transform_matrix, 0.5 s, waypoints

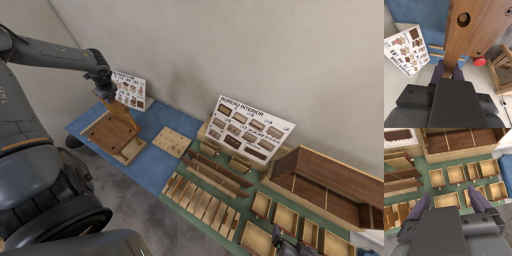R 410 -248 386, 60 -3 -80, 19 -97 18, 94. L 257 778 439, -10 35 -93, -97 -26 0, 24. Base. Head 46 57. Camera 209 50 997, 38 39 -84, 72 -69 0
right matrix: 0.779 0.190 0.598 0.410 0.257 -0.966 -0.028 -0.248 0.572 0.176 -0.801 0.386; gripper: 0.094
left matrix: 0.238 -0.967 -0.095 0.257 -0.899 -0.257 0.355 0.778 -0.367 0.001 -0.930 0.439; gripper: 0.024
base: 0.000 0.000 0.000
head: 0.804 0.995

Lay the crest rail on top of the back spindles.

right matrix: 0.779 0.190 0.598 0.410 0.257 -0.966 -0.028 -0.248 0.572 0.175 -0.801 0.386
left matrix: 0.238 -0.967 -0.095 0.257 -0.899 -0.256 0.356 0.778 -0.368 0.001 -0.930 0.427; gripper: 0.000
head: 0.806 0.995
